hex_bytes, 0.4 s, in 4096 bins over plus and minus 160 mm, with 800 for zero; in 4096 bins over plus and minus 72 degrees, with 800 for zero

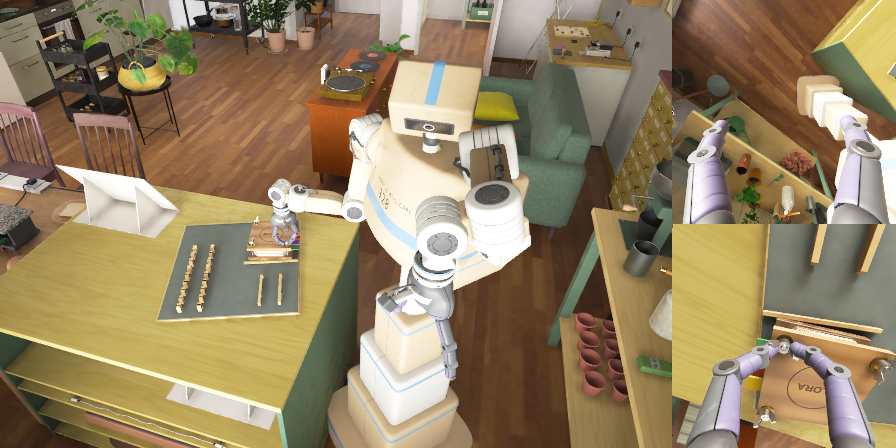R -206 1148 1318, 1 100 0, -98 1 -17, 11, tips 0 -14 146, 0 14 147. L 134 626 474, 0 100 0, -46 0 89, 126, tips 0 75 146, 0 -74 147. Base. Camera 1241, -1 63 78, 100 1 0

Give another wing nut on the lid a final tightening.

8008008007FE7FA88BFFF800800800800800800800800800800800800000800800800800800800800800800
